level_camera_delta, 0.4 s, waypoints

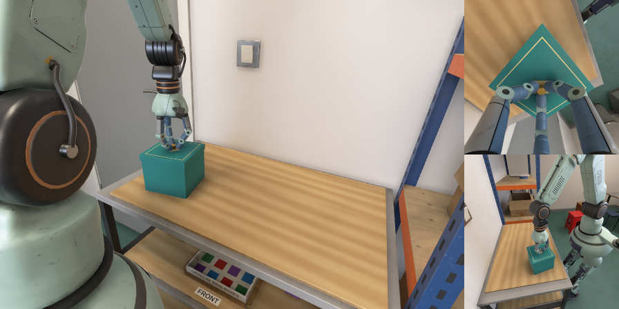R -161 278 649, 1 100 0, -100 1 3, 12, tips 0 -14 147, 12 7 146, -12 7 146. Base. Camera 417, 1 43 90, 100 -3 0

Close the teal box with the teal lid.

R500492500500500500548t500475499i521512500m479512499
